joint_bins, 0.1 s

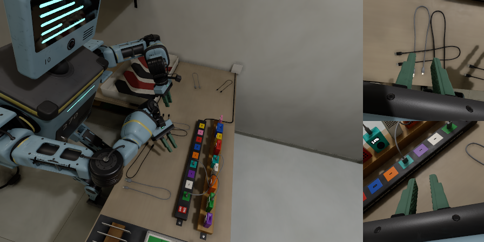R joints 110 0 -93 93 36 -112 -66, 552 6 106, 67 -37 -65, -49 -87 -1, 21. L joints 123 57 -83 128 81 -90 -115, 465 229 170, 31 -2 -95, -10 -100 -1, 26. Torso joints 379. Base. Camera 639 -422 767, -10 67 -73, 97 24 9

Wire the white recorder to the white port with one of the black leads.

133 126 132 120 154 129 141 49 128 128 128 128 128 128 128 61 128 128 128 128
